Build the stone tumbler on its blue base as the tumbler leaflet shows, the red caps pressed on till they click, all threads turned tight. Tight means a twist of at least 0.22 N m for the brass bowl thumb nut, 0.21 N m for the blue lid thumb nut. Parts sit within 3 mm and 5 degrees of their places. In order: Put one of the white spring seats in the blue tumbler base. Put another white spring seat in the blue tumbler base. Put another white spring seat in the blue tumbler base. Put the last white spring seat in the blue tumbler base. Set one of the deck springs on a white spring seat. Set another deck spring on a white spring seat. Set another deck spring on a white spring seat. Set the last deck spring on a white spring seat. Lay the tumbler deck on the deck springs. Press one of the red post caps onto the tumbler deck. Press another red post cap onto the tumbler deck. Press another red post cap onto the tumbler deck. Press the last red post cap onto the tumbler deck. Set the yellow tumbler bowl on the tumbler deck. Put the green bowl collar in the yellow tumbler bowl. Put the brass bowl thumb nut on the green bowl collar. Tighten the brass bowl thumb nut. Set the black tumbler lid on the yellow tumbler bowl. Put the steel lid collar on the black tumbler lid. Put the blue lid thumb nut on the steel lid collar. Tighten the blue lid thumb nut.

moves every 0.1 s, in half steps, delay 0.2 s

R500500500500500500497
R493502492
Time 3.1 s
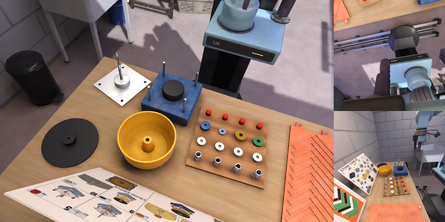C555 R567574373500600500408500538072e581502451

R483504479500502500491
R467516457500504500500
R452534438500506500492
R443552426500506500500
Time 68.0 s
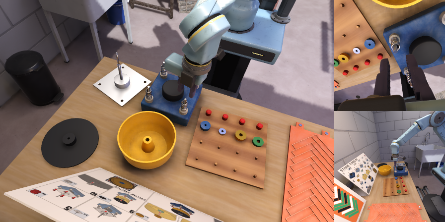C555 R518619349497600496417500557025e559526410

B500488500
B500476500
B500463501
B500453501
B499446501
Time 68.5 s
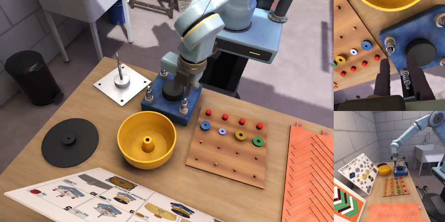C555 R514619351497600496417500556025e554527412

B499442500
B500439501
B500440501
B500444501
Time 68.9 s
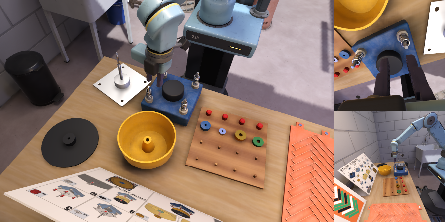C555 R493619360497600495417500556025e533527421

B499451500
B499460500
B500471501
B500484501
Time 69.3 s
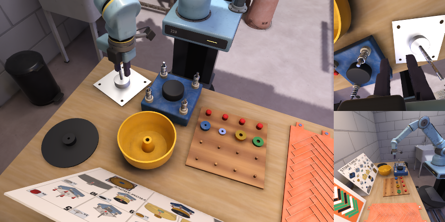C555 R470619369497600496417500556025e511527431

hold
hold
hold
hold
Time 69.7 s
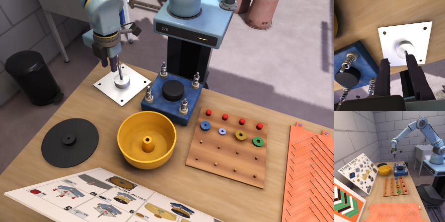C555 R463619372497600495417500556025e503527434

hold
hold
R502488514501500498497
R502474530502500497495
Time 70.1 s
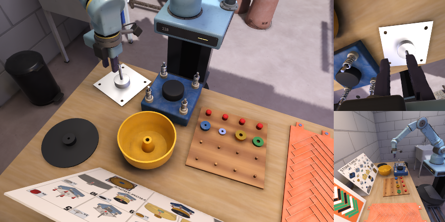C555 R463619372497600495417500556025e503527434

R507470553504500498500
R509478570505500496500
R508488565505500496500
R505498546
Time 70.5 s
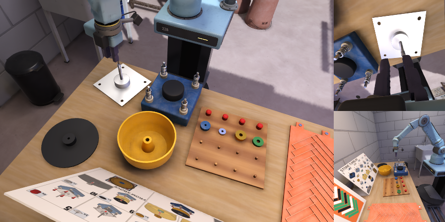C555 R464615381499600498417500556020e504522439

R503502522
R501500508501500498500
hold
hold
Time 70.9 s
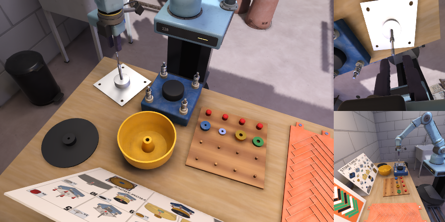C555 R465614389500600499417500556020e505517445

hold
hold
R501500498
hold
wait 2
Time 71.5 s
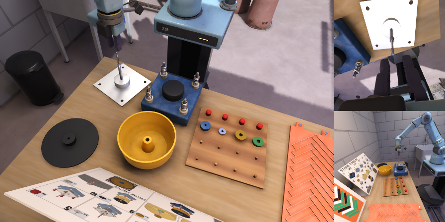C555 R465614389500600500417500556020e505518445

R500520497
R498540496500502500500
R498552499
R499550502500500500492
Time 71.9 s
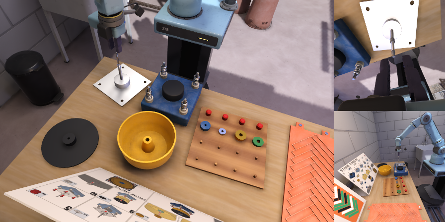C555 R465617389500600500417500556020e504518444

R496540502
R495530504
R496514505
R499504502
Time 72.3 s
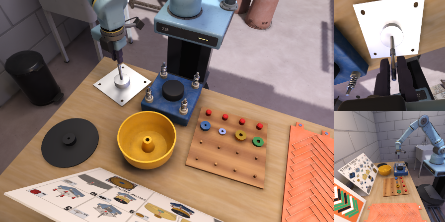C555 R464626389501600500418500557012e502522439

hold
R500500500500500500488
hold
hold
hold
